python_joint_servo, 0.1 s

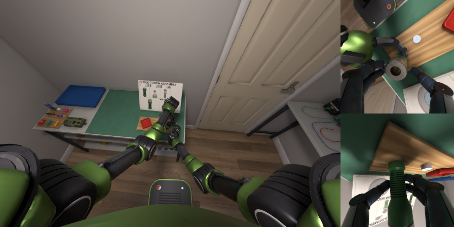R joints -32 10 58 -78 -43 -15, 623 23 55, 73 42 -54, -50 87 0, 24, tips 0 -21 144, 12 21 146, -12 20 146. L joints -23 30 61 -29 -80 -108, 627 27 136, -11 -11 -99, 68 72 -15, 56, tips 0 38 146, 12 -36 147, -12 -36 147. Torso joints 786. Camera 107 2 959, 57 2 -82, 3 -100 0
right.servo_j([-0.554, 0.171, 1.006, -1.362, -0.745, -0.262])
right.gripper.move(0.024)
right.move_thumb(0.000, -0.021, 0.144)
right.move_index(0.012, 0.021, 0.146)
right.move_middle(-0.012, 0.020, 0.146)
left.servo_j([-0.400, 0.528, 1.060, -0.515, -1.403, -1.889])
left.gripper.move(0.056)
left.move_thumb(0.000, 0.038, 0.146)
left.move_index(0.012, -0.036, 0.147)
left.move_middle(-0.012, -0.036, 0.147)
torso.move(0.786)

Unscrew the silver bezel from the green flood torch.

right.servo_j([-0.554, 0.171, 1.006, -1.363, -0.746, -0.260])
right.gripper.move(0.009)
right.move_thumb(0.000, 0.003, 0.134)
right.move_index(0.012, -0.001, 0.137)
right.move_middle(-0.012, -0.002, 0.137)
left.servo_j([-0.378, 0.469, 1.154, -0.323, -1.169, -2.491])
left.move_thumb(0.000, 0.037, 0.146)
